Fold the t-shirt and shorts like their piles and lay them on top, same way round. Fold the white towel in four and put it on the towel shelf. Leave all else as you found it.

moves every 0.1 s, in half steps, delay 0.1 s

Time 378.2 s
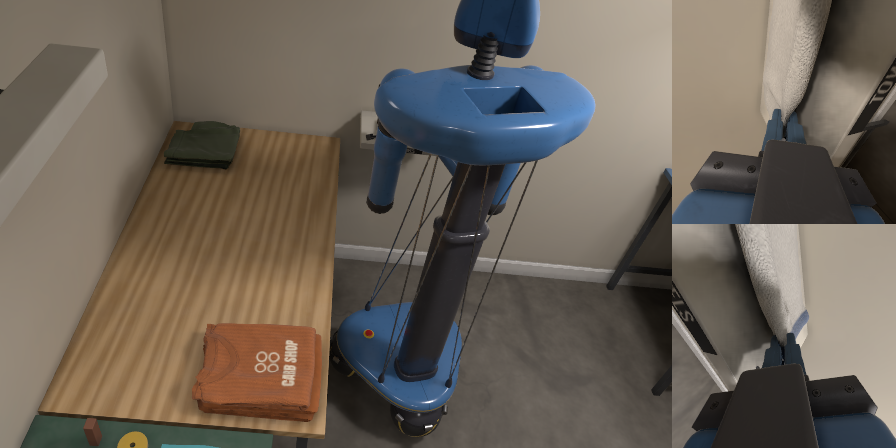C541 R639823775503544590501410544009e681816657 L593823777503544590498590456009e576815647

R500508491 L498508490
R500508491 L498508490
R501506494500500500510 L498506495500500500510
R499504497500500500509 L499504497500500500509
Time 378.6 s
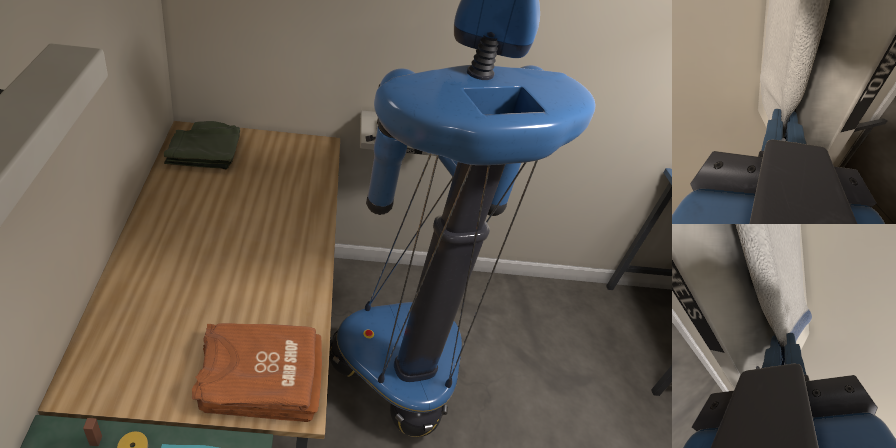C541 R639825773503544590501410544009e681816656 L593825775503544590498590456009e575816646

hold
R500500500 L500500500
hold
hold
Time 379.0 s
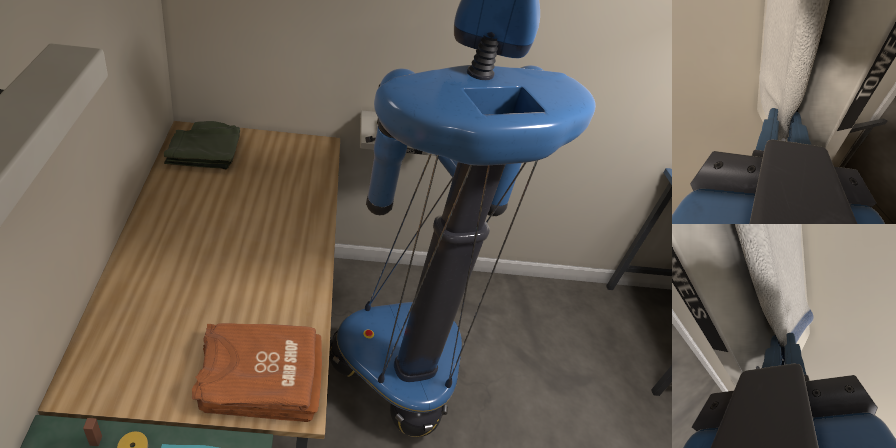C541 R639825773503543590501410543009e682816656 L593825775503544590498590456018e575816645

hold
hold
hold
hold
hold
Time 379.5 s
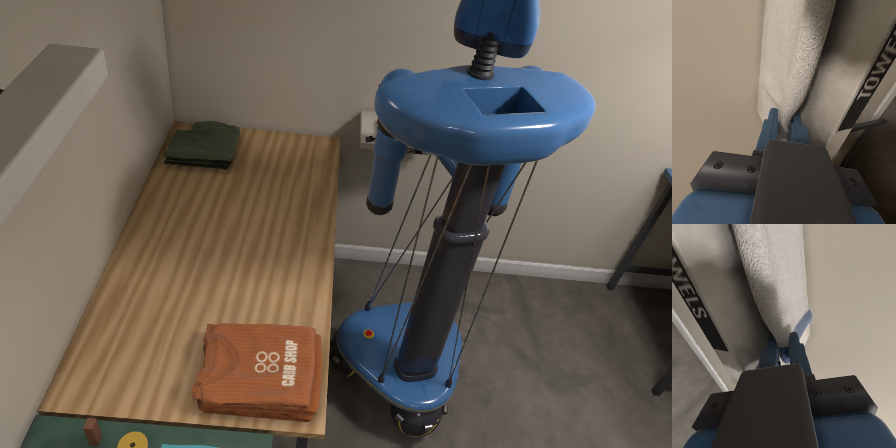C541 R639825773503544590501410544018e682816656 L593825775503544590498590456018e575816645

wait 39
R500500500500500500505 L500500500500500500505
hold
R500498500 L501498498
hold
hold
hold
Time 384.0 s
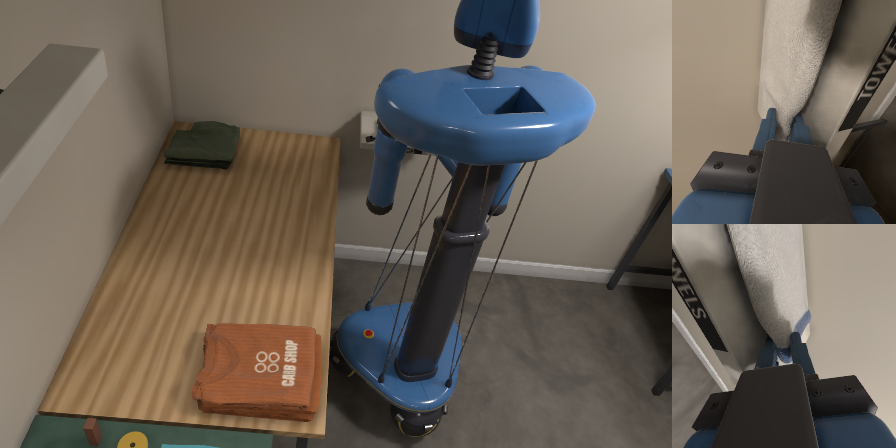C541 R639825773503544590501410544023e682816656 L593825775503544590498590456023e575816645

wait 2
R501500498500500500505 L500500500500500500505
R501498498
R500500496 L499498497
R500498491 L499496493498500499500
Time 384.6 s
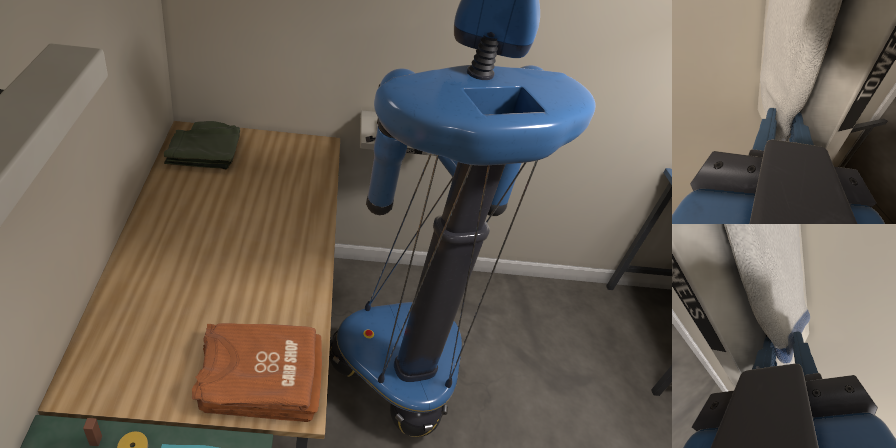C541 R639825773503543590501410543027e682816656 L593825775503543590498590457028e575816645

R500498487497500501500 L499498486
R500496479 L499498477497500501500
R499494472497500501500 L500496470497500501500
R499494468 L499494468497500501500
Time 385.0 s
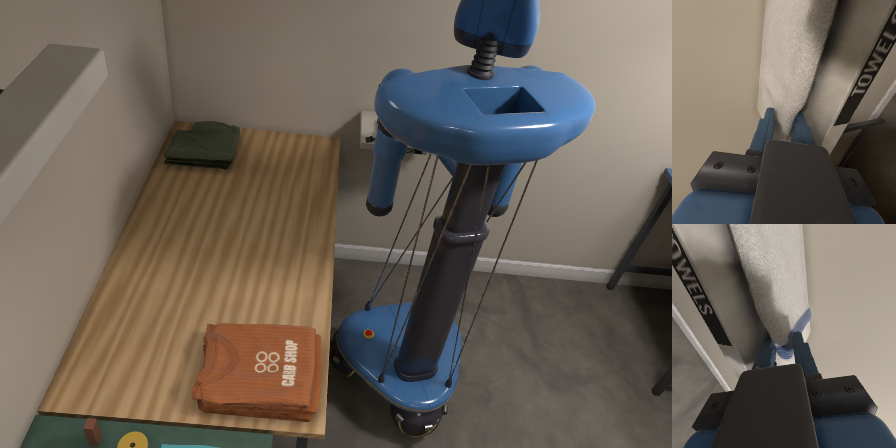C541 R639824770503545589502411545028e684816654 L592824771503545589498589455028e574816642

R498494465498500499500 L498494465496500500500
R500494466 L500492466
R498492470497500501504 L499492468498500499504
R500488470493500501500 L497488471496500500500
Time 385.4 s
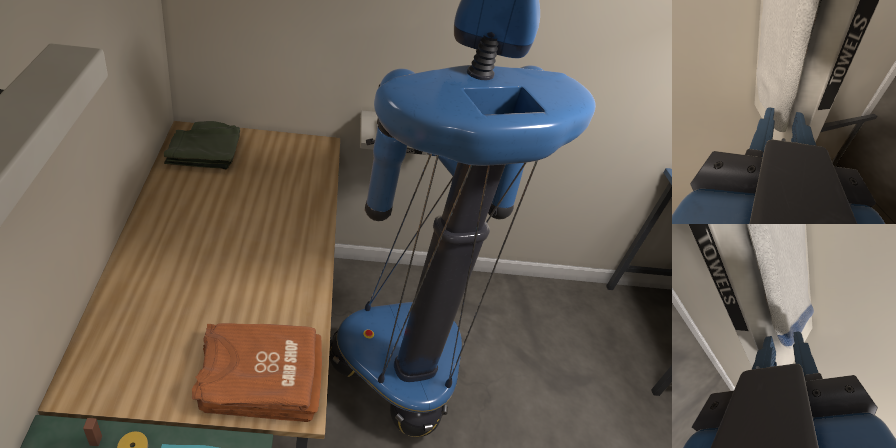C541 R639823762503546589502411546028e687815651 L592823764503547588498588453028e573816636

R502484471491500500509 L496484473493500501508
R504478475491500500500 L494478477491500500500
R506472476491500500513 L493472476491500500505
R509466475491500500500 L490466476490500502500
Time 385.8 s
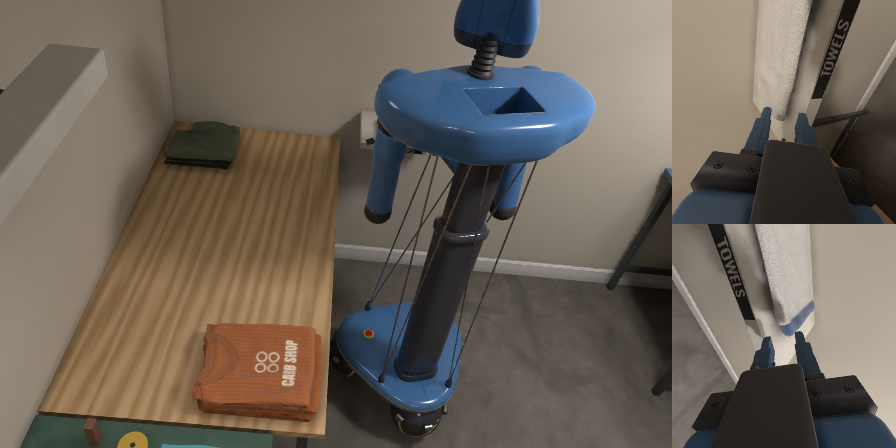C541 R639819756503551586502414551037e688815650 L591820758503551586498586449036e573816634

R510462476491500500504 L487462477490500502504
R513458475491502500500 L485456476491500500500
R512458477493502501500 L484456478491500500500
R508472486495500502500 L491472486
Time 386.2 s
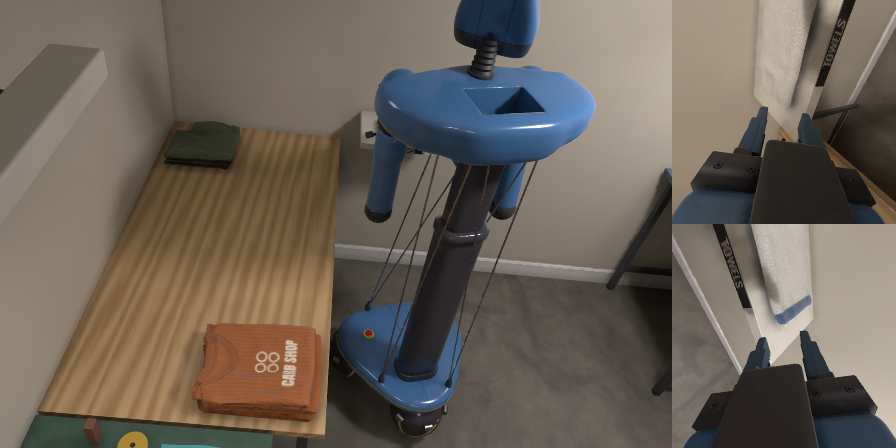C541 R641811751503557582502418557045e688815651 L589811753503557582498582443045e573816636

hold
L500500500
hold
hold
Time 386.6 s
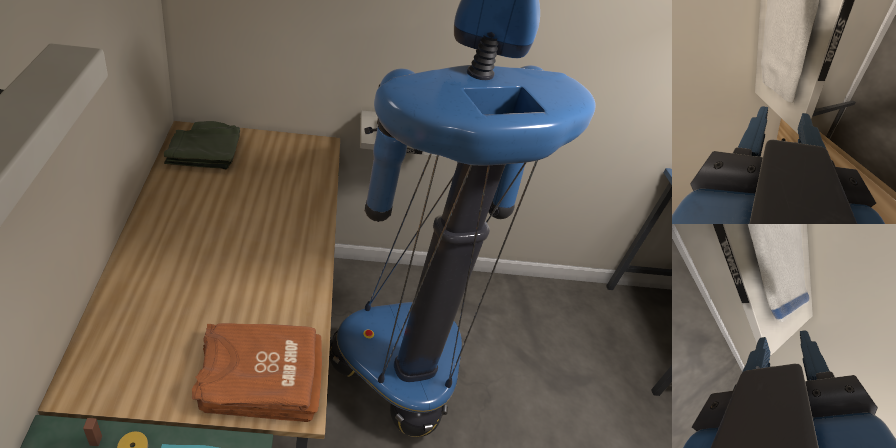C541 R642808749503559581503419559045e687815652 L587808751503559581498581441045e573816637

hold
B497500500
B486500500
B471500500
B458500500
B450500500
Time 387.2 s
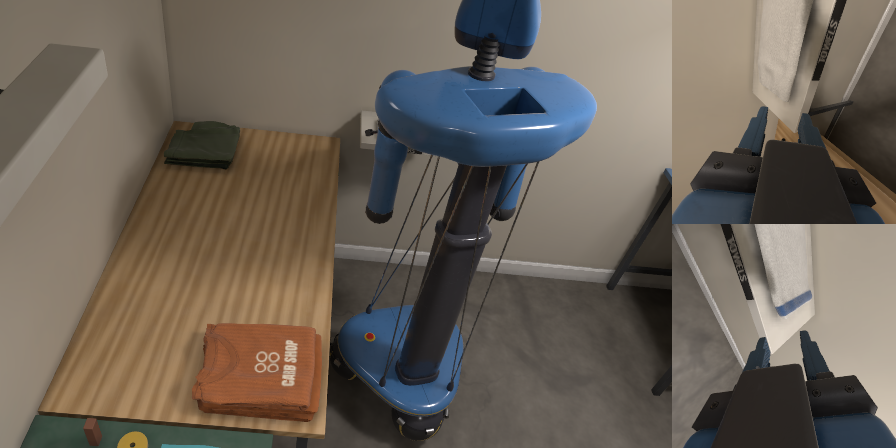C541 R644809742503559580502420559045e690815641 L589809744503559580498580441045e576816626

B447500500
B450500500
B459500500
B472500500
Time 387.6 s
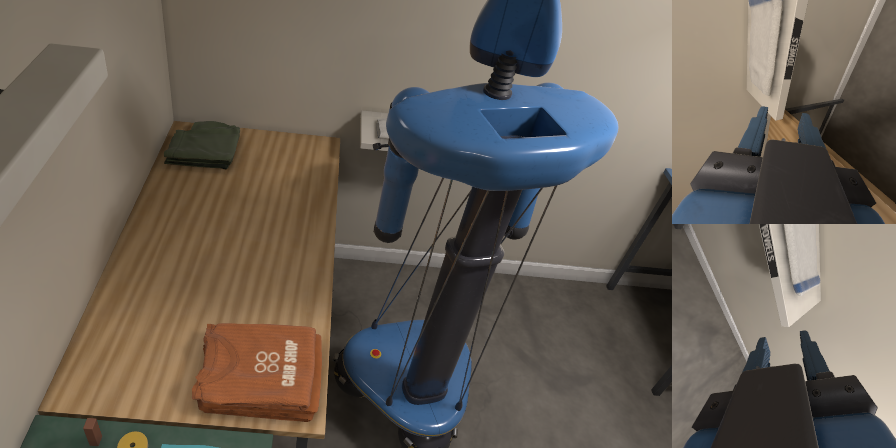C541 R650807717503558581503419558045e695815619 L595807719503558581498581442045e581816605

B487500500
L497504510
hold
hold
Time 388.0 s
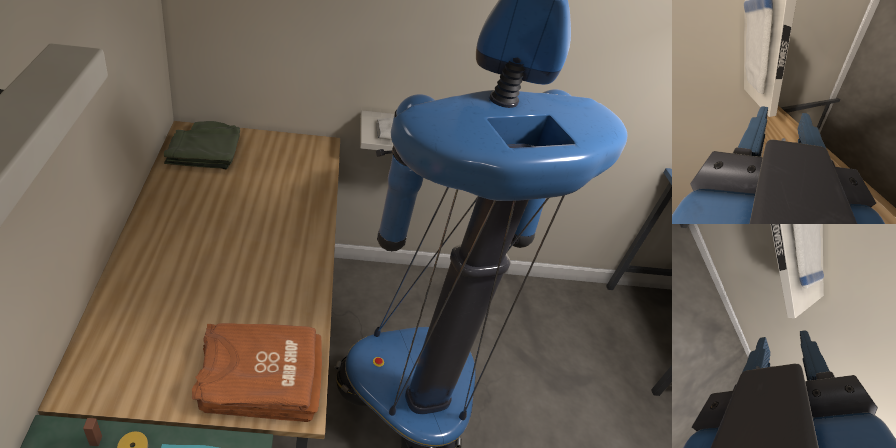C541 R651807713503559581503419559045e696815616 L596807715503559581498581441045e582816602

hold
hold
hold
hold
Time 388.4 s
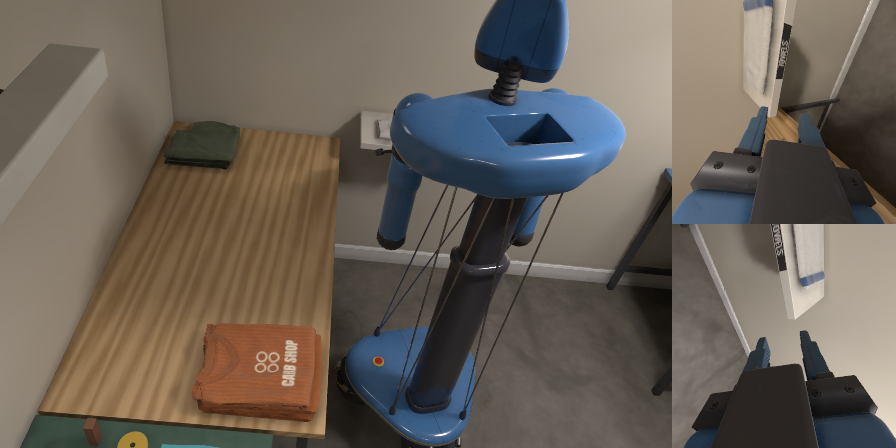C541 R651808713503559581503419559045e696815616 L596808716503559581498581441045e582816602

hold
hold
hold
hold
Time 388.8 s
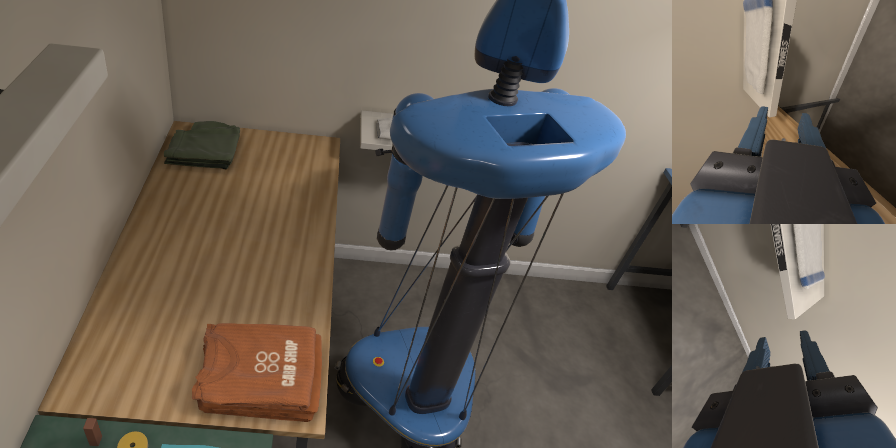C541 R651808714503559581503419559045e696815616 L596808716503559581498581441045e582816602

hold
hold
hold
hold
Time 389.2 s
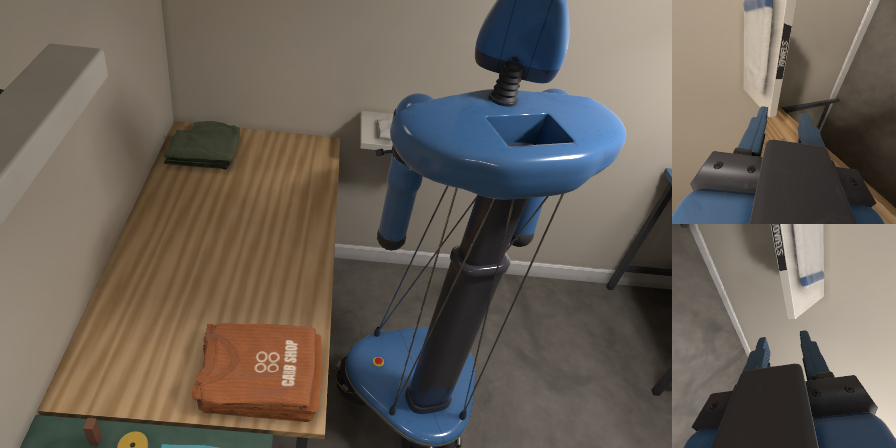C541 R651808713503559581503419559045e696815616 L596807715503559581498581441045e582816602

hold
hold
hold
hold
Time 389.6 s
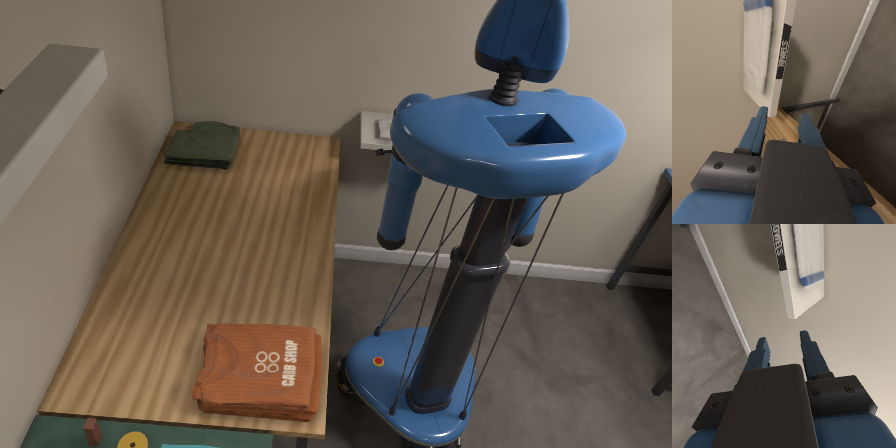C541 R651808713503559581503419559045e696815616 L596808715503559581498581441045e582816602

hold
hold
hold
hold
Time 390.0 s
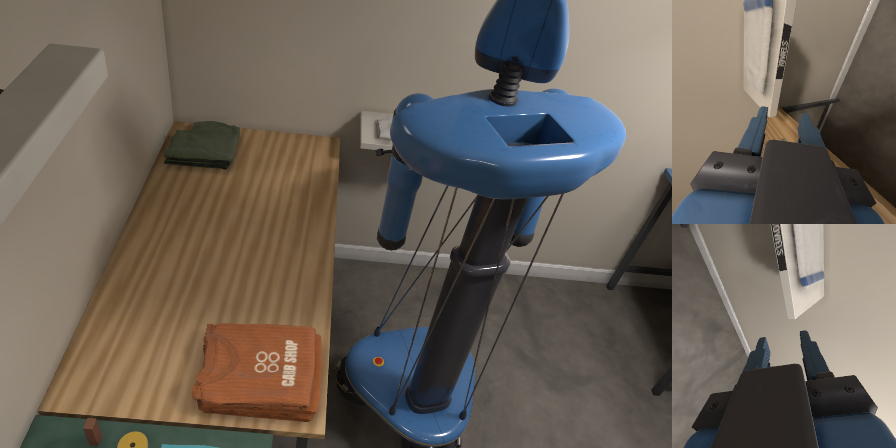C541 R651808713503559581503419559045e696815616 L596808715503559581498581441045e582816602

done
